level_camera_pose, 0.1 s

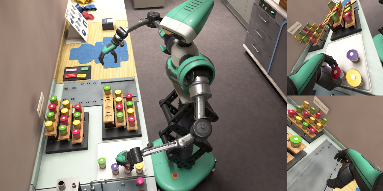R -254 1045 1641, 0 100 0, -98 0 -21, 69, tips 15 4 124, 21 89 126, 4 89 125, -13 89 122, -28 89 109. L -112 1244 947, 0 100 1, 64 1 -77, 38, tips 15 -20 124, 24 -72 125, 6 -73 125, -10 -40 63, -21 -39 57. Base. Camera 1297, -1 63 78, 100 2 0
R436761660500600500402500479069t500500500i500500500m500500500r500500500l500500500 L472811487500600501564501423038t500500500i500500500m500500500r500500500l500500500 B500500500

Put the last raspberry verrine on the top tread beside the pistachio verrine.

R436761660500600500402500479070l500502500 L472804488500600501564501423022t501489498i500505499m500506498r500500497l501500498
